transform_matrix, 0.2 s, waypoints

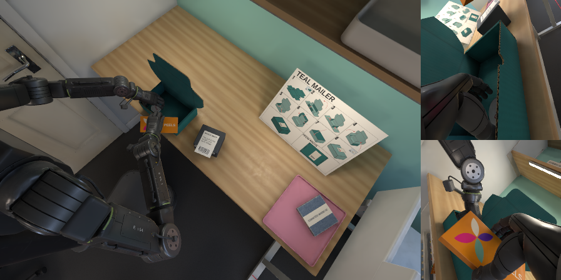R 403 -118 951, 34 18 -92, 82 41 39, 63, tips 13 1 105, 18 77 105, 3 77 106, -10 77 102, -23 72 93. L 520 -6 837, 13 5 -99, -34 94 0, 67, tips 13 2 104, 18 -78 105, 3 -77 105, -11 -77 102, -23 -78 90. Base. Camera 183 -481 1736, 31 14 -94, 44 -90 1
right matrix: -0.452 0.823 0.344 0.403 0.892 0.415 0.178 -0.118 0.004 0.388 -0.922 0.951; gripper: 0.063; thumb: 0.013 0.001 0.105; index: 0.018 0.077 0.105; middle: 0.003 0.077 0.106; ring: -0.010 0.077 0.102; little: -0.023 0.072 0.093
left matrix: -0.933 -0.336 0.132 0.520 -0.332 0.942 0.049 -0.006 -0.141 0.002 -0.990 0.837; gripper: 0.067; thumb: 0.013 0.002 0.104; index: 0.018 -0.078 0.105; middle: 0.003 -0.077 0.105; ring: -0.011 -0.077 0.102; little: -0.023 -0.078 0.090
base: 0.000 0.000 0.000

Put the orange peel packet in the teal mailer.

right matrix: -0.163 0.946 0.279 0.433 0.987 0.157 0.044 -0.103 -0.002 0.282 -0.959 0.939; gripper: 0.049; thumb: 0.015 0.035 0.100; index: 0.017 0.057 0.104; middle: 0.003 0.068 0.104; ring: -0.011 0.072 0.102; little: -0.023 0.073 0.092
left matrix: -0.932 -0.337 0.132 0.518 -0.333 0.942 0.048 0.011 -0.140 0.001 -0.990 0.903; gripper: 0.079; thumb: 0.012 0.007 0.104; index: 0.018 -0.085 0.105; middle: 0.003 -0.085 0.105; ring: -0.011 -0.086 0.102; little: -0.023 -0.085 0.088
